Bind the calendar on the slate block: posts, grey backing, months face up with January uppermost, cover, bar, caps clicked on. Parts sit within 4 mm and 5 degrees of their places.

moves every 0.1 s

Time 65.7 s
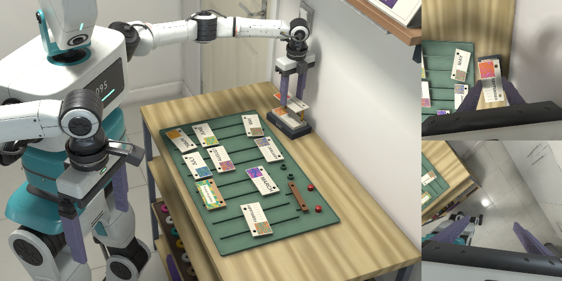C538 R451692420500600500460500409128e376635416 L568765641500600500585500553057e493695639

L500514500
L500522500
L500528500
L500525500500501500500
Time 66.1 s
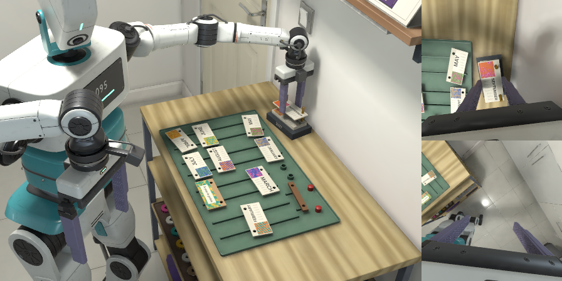C538 R451692420500600500460500409128e376635416 L568775641500600500585500553057e493698637

L500518500
L500510499
L500504500500500500510
L500501500500500500505
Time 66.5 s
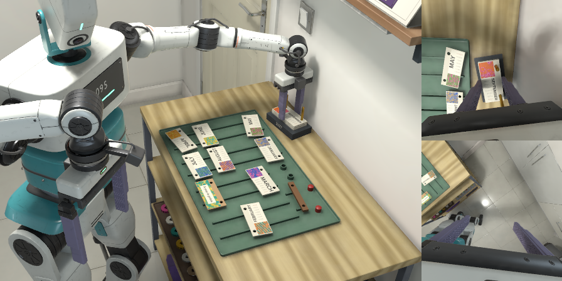C538 R451692420500600500460500409128e376635416 L568780641500600500585500552057e494700636

hold
hold
L500500501
hold
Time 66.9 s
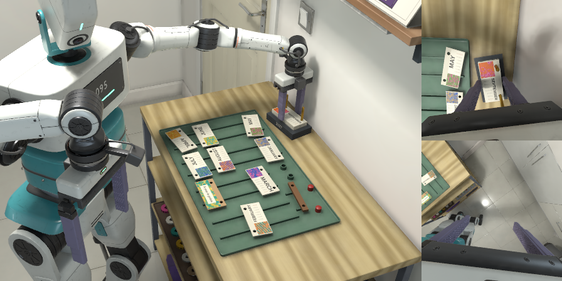C538 R451692420500600500460500409128e376635416 L568780641500600500585500552062e494700636

hold
hold
L500493500
L498486498
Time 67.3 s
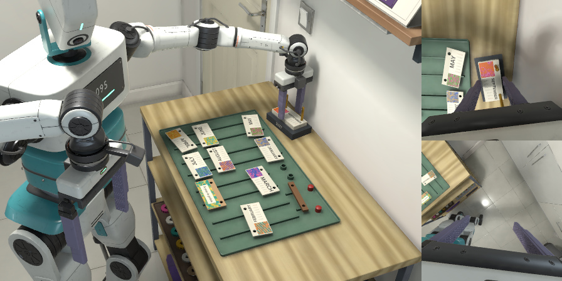C538 R451692420500600500460500409128e376635416 L568778641500600500585500552062e494700636

L489484491500501500500
L478487481500502500500
L466493472500504500500
L457499464499505500506
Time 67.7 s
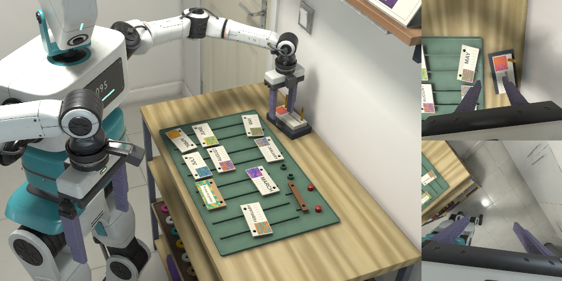C538 R451692420500600500460500409128e376635416 L557773631501600501588499548062e486695646

L451505460499505501500
L449508458499505501500
L449510458499505501500
L449510458499505501500
